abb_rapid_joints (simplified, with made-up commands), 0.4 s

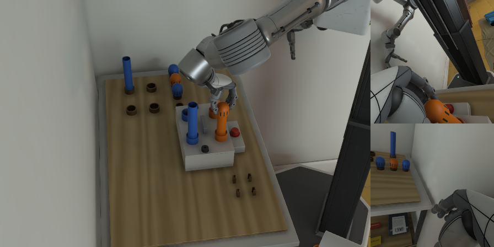R joints -42 19 -27 131 -4 -44 35, 274 -204 900, 5 33 -94, 99 -11 1, 104, tips 9 -10 133, 25 112 135, 7 113 135, -11 113 131. L joints 47 89 -85 132 109 -45 -85, 329 331 1015, 0 1 -100, 45 89 1, 33, tips 15 -26 134, 27 -75 135, 7 -74 135, -11 -46 60. Torso joints 939. Base. Camera -49 1509 2079, 29 -68 -68, -92 -39 -1
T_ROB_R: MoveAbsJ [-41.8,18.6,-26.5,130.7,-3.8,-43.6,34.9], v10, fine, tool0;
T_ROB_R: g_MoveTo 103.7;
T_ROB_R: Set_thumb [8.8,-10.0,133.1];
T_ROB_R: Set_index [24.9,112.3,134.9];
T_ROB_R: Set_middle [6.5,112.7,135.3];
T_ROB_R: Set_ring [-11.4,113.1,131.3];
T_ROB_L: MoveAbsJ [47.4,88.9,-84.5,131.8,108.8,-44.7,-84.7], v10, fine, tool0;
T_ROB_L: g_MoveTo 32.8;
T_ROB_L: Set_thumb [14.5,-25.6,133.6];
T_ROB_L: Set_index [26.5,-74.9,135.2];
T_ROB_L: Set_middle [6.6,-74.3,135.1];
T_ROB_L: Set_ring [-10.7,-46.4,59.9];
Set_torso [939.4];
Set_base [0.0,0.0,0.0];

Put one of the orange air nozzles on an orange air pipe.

T_ROB_R: MoveAbsJ [-41.6,18.5,-26.6,130.7,-3.9,-43.9,34.9], v10, fine, tool0;
T_ROB_R: Set_thumb [8.8,-9.9,133.1];
T_ROB_R: Set_index [24.9,112.2,134.9];
T_ROB_R: Set_middle [6.5,112.7,135.4];
T_ROB_R: Set_ring [-11.4,113.0,131.4];
T_ROB_L: MoveAbsJ [46.7,88.0,-84.7,130.7,108.4,-44.4,-85.1], v20, fine, tool0;
T_ROB_L: g_MoveTo 18.2;
T_ROB_L: Set_thumb [19.5,-66.8,116.7];
T_ROB_L: Set_index [23.6,-55.4,129.5];
T_ROB_L: Set_middle [6.0,-53.8,126.6];
T_ROB_L: Set_ring [-10.6,-46.2,60.1];
Set_base [-0.1,0.1,0.0];
